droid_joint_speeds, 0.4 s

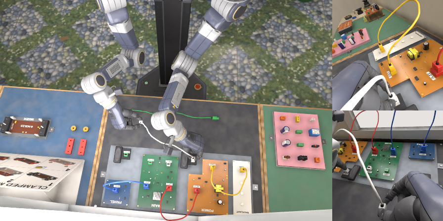R joints -30 17 43 108 27 -100 15, 446 -94 114, -19 67 -72, 97 1 -25, 1, tips 17 35 124, 18 58 126, 6 45 62, -10 43 56, -22 42 51. L joints -48 38 37 70 -66 -92 103, 555 137 52, 32 6 -95, -2 -100 -7, 0, tips 13 -35 124, 18 -56 125, 7 -45 63, -10 -43 56, -22 -41 51. Torso joints 563. Base. Camera 789 63 1092, -38 -5 -92, -9 100 -1

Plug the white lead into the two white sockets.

[0.00, 0.01, 0.00, -0.02, -0.01, 0.00, 0.00, 1.00, 0.000, 0.000, 0.000, 0.000, 0.000, 0.000, 0.000, 0.000, 0.000, 0.000, 0.000, 0.000, 0.000, 0.000, 0.000, -0.01, -0.05, -0.02, -0.04, 0.00, 0.07, 0.03, 1.00, -0.004, 0.002, 0.002, 0.000, 0.000, 0.000, 0.000, 0.000, -0.002, 0.000, 0.000, 0.000, 0.000, 0.000, 0.000, -0.001, 0.000, 0.000, 0.000]
